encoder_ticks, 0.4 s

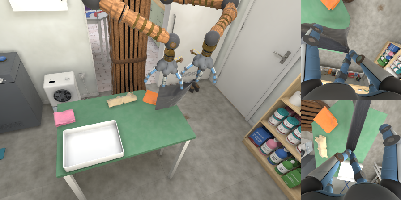R joints 17 105 -114 95 104 -65 102, 670 21 1185, 0 -1 -100, 87 -50 0, 0, tips 0 -11 184, 116 0 177, 2 3 181, -115 0 177. L joints 52 95 -102 105 91 -77 23, 671 271 1185, 0 0 -100, -87 50 0, 0, tips 0 6 182, 115 0 177, 0 -9 183, -115 0 177. Torso joints 555. Base. Camera 1398 -402 1860, -64 30 -70, 34 94 9
2236,3246,749,3133,3230,1303,3214,0,0,-11,184,116,0,177,2,3,181,-115,0,177,2635,3127,888,3248,3087,1169,2312,0,0,6,182,115,0,177,0,-9,183,-115,0,177,555,0,0,2048

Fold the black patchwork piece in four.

2236,3244,750,3129,3230,1300,3200,0,0,14,169,116,0,177,0,-23,164,-116,0,177,2633,3125,888,3243,3086,1168,2282,0,0,-14,170,115,0,178,0,23,165,-115,0,177,555,0,0,2048
